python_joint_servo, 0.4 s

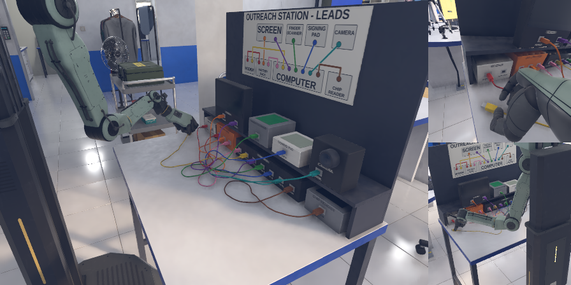R joints -47 9 89 -37 -73 98, 556 342 29, 29 35 -89, 78 -63 0, 9, tips 22 37 128, 24 77 130, 8 52 90, -14 49 80. Torso joints 691. Camera 172 -937 566, 35 84 -42, 92 -39 -1
arm.servo_j([-0.820, 0.164, 1.556, -0.647, -1.275, 1.711])
arm.gripper.move(0.009)
arm.move_thumb(0.022, 0.037, 0.128)
arm.move_index(0.024, 0.077, 0.130)
arm.move_middle(0.008, 0.052, 0.090)
arm.move_ring(-0.014, 0.049, 0.080)
torso.move(0.691)

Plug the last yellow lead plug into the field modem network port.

arm.servo_j([-0.818, 0.200, 1.415, -0.663, -1.180, 1.763])
arm.gripper.move(0.010)
arm.move_thumb(0.022, 0.036, 0.128)
arm.move_index(0.024, 0.078, 0.130)
arm.move_middle(0.008, 0.052, 0.089)
arm.move_ring(-0.014, 0.049, 0.079)
